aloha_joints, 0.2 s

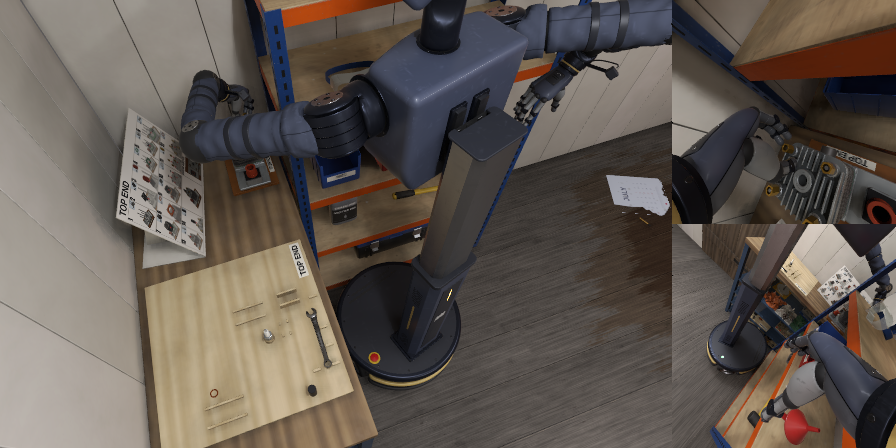R joints 72 143 -118 115 124 -70 -132, 17 -466 243, 0 0 -100, 13 99 0, 96, tips 15 -12 123, 21 106 124, 4 106 125, -13 107 122, -28 104 102. L joints 64 41 -79 69 98 -47 -41, 625 209 188, 0 1 -100, -54 84 1, 28, tips 15 -25 124, 24 -68 125, 6 -67 125, -9 -40 62, -22 -39 55. Torso joints 930. Base. Camera -430 560 1135, 47 -30 -83, -59 -81 -4
[1.120, 0.714, -1.384, 1.203, 1.706, -0.815, -0.718, 0.30, 0.015, -0.025, 0.124, 0.024, -0.068, 0.125, 0.006, -0.067, 0.125, -0.009, -0.040, 0.062, -0.022, -0.039, 0.055, 1.254, 2.495, -2.051, 2.015, 2.159, -1.220, -2.300, 1.00, 0.015, -0.012, 0.123, 0.021, 0.106, 0.124, 0.004, 0.106, 0.125, -0.013, 0.107, 0.122, -0.028, 0.104, 0.102, 0.930, 0.000, 0.000, 0.000]

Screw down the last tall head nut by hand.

[1.087, 0.759, -1.379, 1.349, 1.373, -0.722, -0.171, 0.29, 0.015, -0.024, 0.124, 0.024, -0.069, 0.125, 0.006, -0.068, 0.125, -0.010, -0.040, 0.064, -0.021, -0.038, 0.057, 1.255, 2.495, -2.053, 2.017, 2.157, -1.218, -2.299, 1.00, 0.015, -0.012, 0.123, 0.021, 0.106, 0.124, 0.004, 0.106, 0.125, -0.013, 0.107, 0.122, -0.028, 0.104, 0.102, 0.931, 0.000, 0.000, 0.000]
